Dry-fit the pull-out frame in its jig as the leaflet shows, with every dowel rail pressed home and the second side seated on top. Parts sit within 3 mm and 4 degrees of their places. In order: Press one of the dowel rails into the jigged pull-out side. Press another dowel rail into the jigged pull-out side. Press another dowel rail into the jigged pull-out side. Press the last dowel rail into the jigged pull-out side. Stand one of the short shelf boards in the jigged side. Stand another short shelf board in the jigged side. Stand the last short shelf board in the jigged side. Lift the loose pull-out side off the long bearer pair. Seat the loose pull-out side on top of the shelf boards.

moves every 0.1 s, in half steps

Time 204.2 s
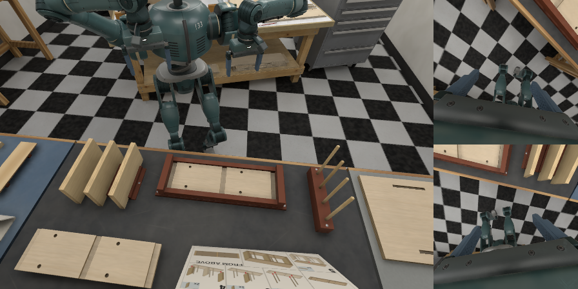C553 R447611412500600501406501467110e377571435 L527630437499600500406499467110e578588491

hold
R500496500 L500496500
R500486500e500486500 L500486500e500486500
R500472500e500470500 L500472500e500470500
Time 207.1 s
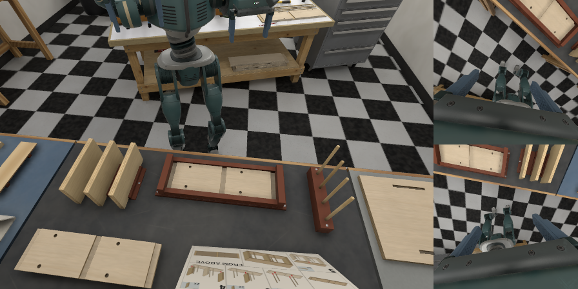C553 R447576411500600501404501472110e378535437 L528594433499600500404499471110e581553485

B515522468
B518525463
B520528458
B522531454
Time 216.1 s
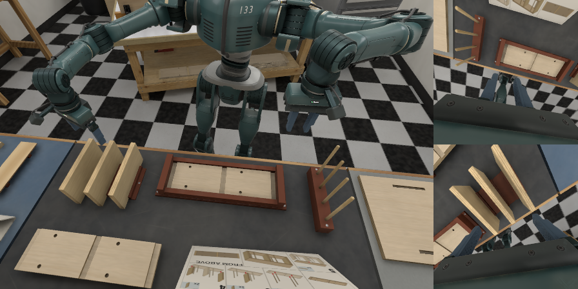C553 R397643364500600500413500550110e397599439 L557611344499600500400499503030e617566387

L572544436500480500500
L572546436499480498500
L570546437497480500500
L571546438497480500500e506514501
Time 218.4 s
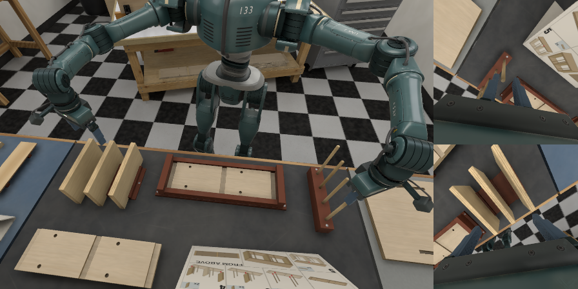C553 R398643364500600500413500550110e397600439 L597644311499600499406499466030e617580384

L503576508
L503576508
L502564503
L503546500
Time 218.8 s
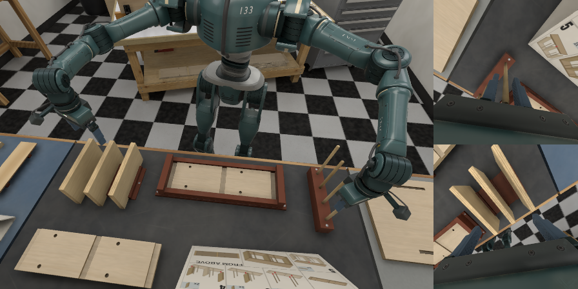C553 R398643364500600500413500550110e397600439 L597659312500600499406499466030e616586383

L500528500
L500514500
L500506500502498499500
hold
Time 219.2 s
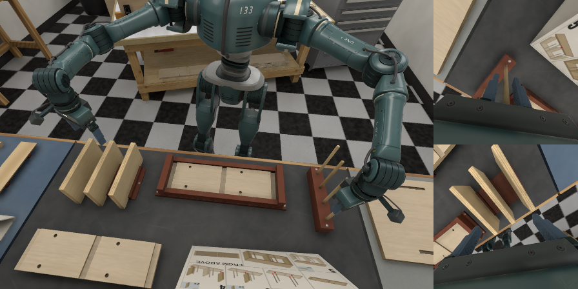C553 R398643364500600500413500550110e397600439 L598663312500600499406499465030e615588382

R500500500 L498502501500500500500
L500502500500500500470
hold
hold
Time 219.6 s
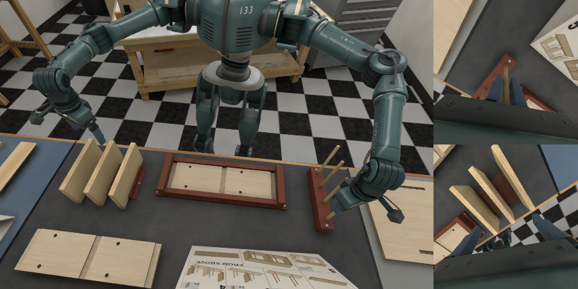C553 R398643364500600500413500550110e397600439 L597663312500600500406500465014e615588382

hold
hold
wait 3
L501494502
L501484502e504486502
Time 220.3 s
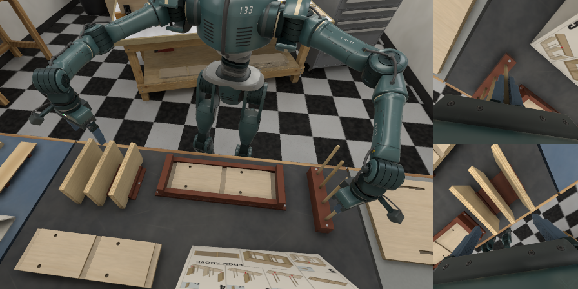C553 R397643364500600500413500550110e396600439 L597663312500600500406500465009e615588382

L500464500
L497448500
L491436502
L481432505
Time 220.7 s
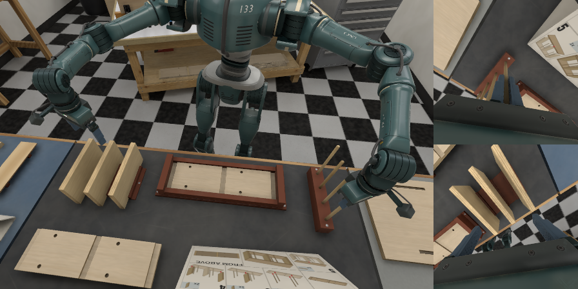C553 R398643364500600500413500550110e397599439 L597653312501600500406500465009e617583383

L457444513
L438462517
L419482522
L405494527e479488486
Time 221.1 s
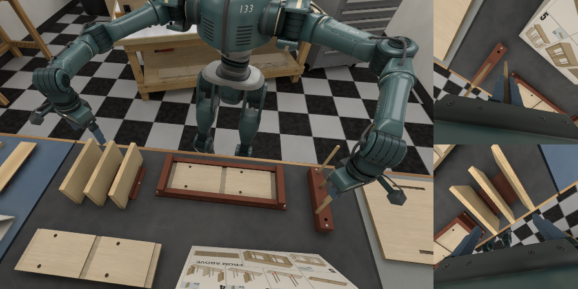C553 R398643364500600500413500550110e397599439 L584644316500600500406500465009e616579383

L399500529e472486483
L396502529
L396500529
L399502529
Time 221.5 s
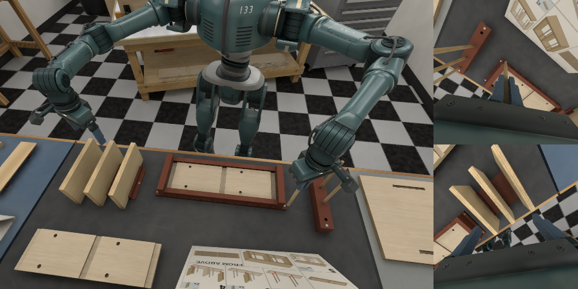C553 R398643364500600500413500550110e397599439 L564644321500600500406500465009e609577379

L399502529
L399500529
L399500529e439490476
L398502527e436492478
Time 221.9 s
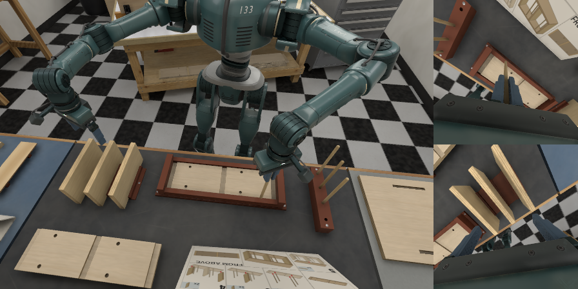C553 R398643364500600500413500550110e397599439 L538644328500600500406500465009e597576373

L398500527e433494481
L399500529e427494483
L399502529
L399502529
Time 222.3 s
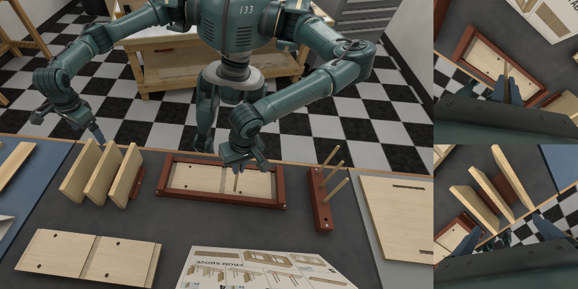C553 R398643364500600500413500550110e397599439 L516644335500600500406500465009e580575369

L398500527
L398500527
L402506527
L408512525
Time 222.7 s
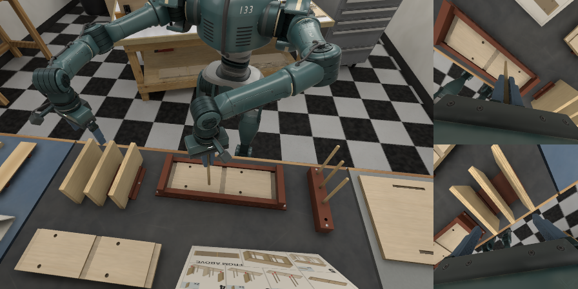C553 R398643364500600500413500550110e397599439 L493645341500600501406501465009e561577369

L419522519
L431532515
L446538508
L458538504
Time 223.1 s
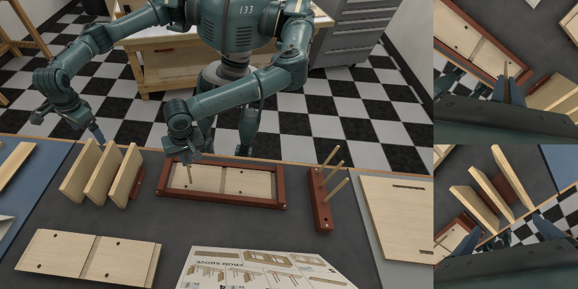C553 R397643364500600500413500550110e397599439 L478651344500600501406500465009e546582372

L471528502
L484516502
L493506500
hold
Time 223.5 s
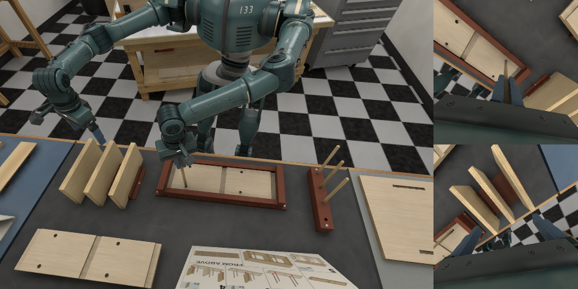C553 R398643364500600500413500550110e397599439 L473655344500600500406500465009e541586373

hold
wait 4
L502502499
hold
L502506499
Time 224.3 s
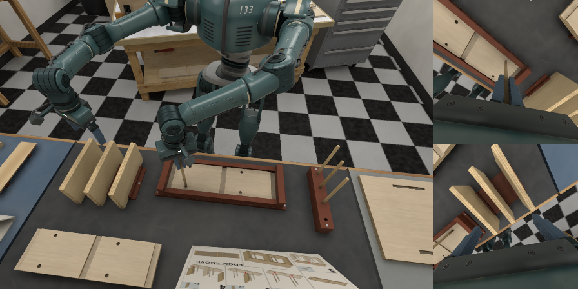C553 R398643364500600500413500550110e397599439 L473656344500600500406500465009e541586373

L502508499
L500510500
L500510500500500503500
L500510500
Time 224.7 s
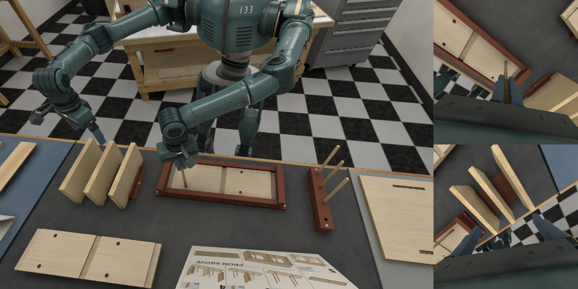C553 R397643364500600500413500550110e397599439 L474658344499600500406499465009e541587373

L502510499500500500500
L500510500
L500510500
hold
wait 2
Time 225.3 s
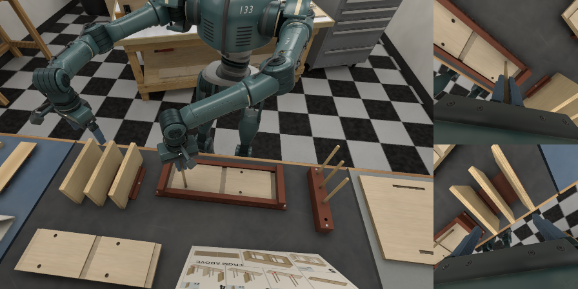C553 R398643364500600500413500550110e397599439 L474659344499600500406499465009e541588373

L500510500
L500512500
L500516500
L500520500
L500524500
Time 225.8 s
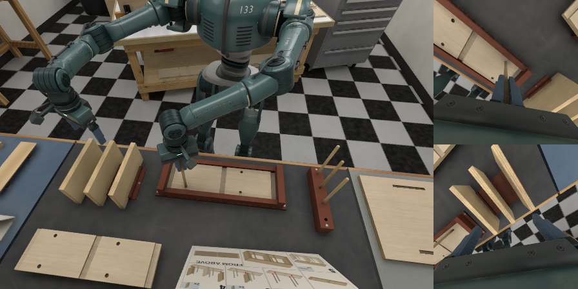C553 R398643365500600500413500550110e397599439 L474659344499600500406499465009e541588373

L502526499
L502524499
hold
hold
hold
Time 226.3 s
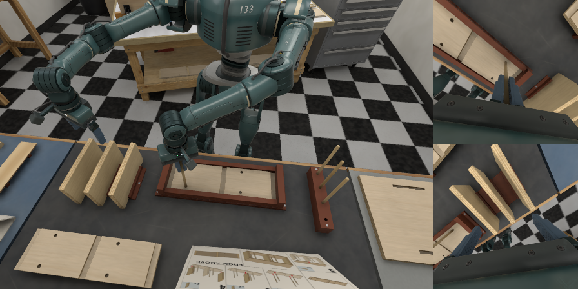C553 R398643365500600500413500550110e397599439 L474660344499600500406499465009e541589373

L500522500
L500518500
L500512500
L502506499
L502502499
L500500500
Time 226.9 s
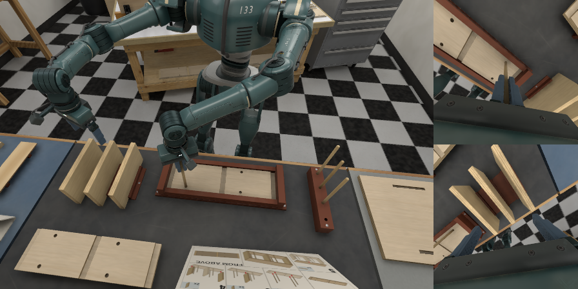C553 R397643364500600500413500550110e397599439 L474660344499600501406499465009e541588373

L500498500
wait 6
L500500500
L500500500500500500521
hold
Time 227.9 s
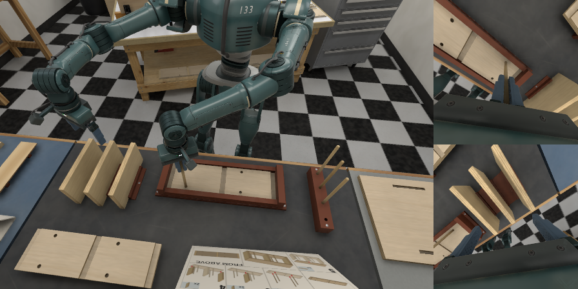C553 R398643364500600500413500550110e397599439 L474660344499600500406499465010e541588373

hold
hold
hold
hold
hold
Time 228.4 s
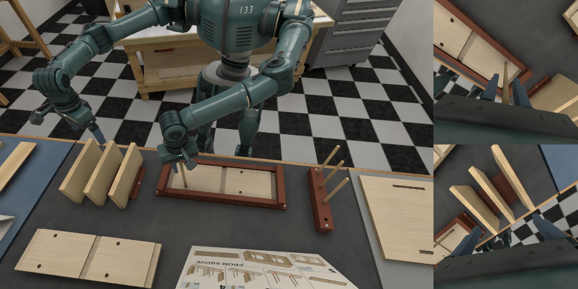C553 R398643364500600500413500550110e397599439 L474660344499600500406499465030e541588373

L500492500
L500480500
L500460500
L501440502
